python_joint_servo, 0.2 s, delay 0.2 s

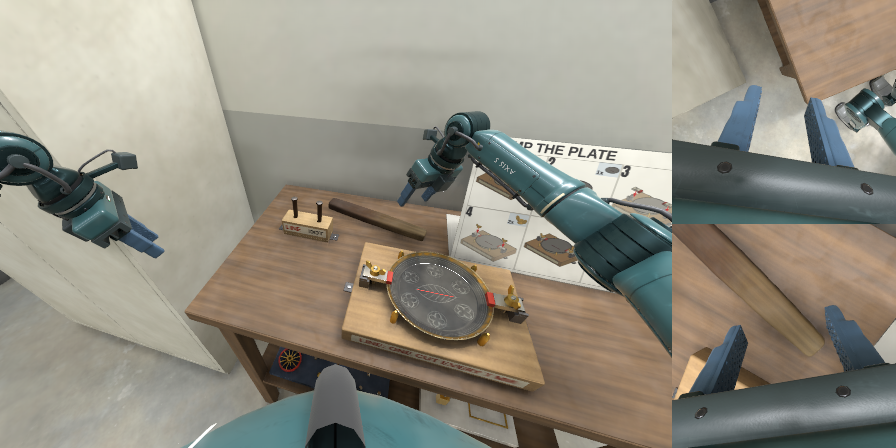R joints 73 29 -59 62 -109 83 3, 643 -204 110, 25 22 -94, 42 -90 -10, 70. L joints 59 76 -51 108 -87 82 -21, 445 346 147, 22 -26 -94, -77 -64 0, 40. Torso joints 306. Base. Head 0 41. Camera 114 0 482, 76 0 -66, 0 -100 0
right.servo_j([1.279, 0.513, -1.035, 1.091, -1.894, 1.456, 0.045])
right.gripper.move(0.070)
left.servo_j([1.035, 1.331, -0.885, 1.886, -1.510, 1.438, -0.369])
left.gripper.move(0.040)
torso.move(0.306)
base.move(0.000, 0.000, 0.000)
head.move(-0.002, 0.715)

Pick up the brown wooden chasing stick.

right.servo_j([1.182, 0.528, -0.977, 1.076, -1.775, 1.269, -0.474])
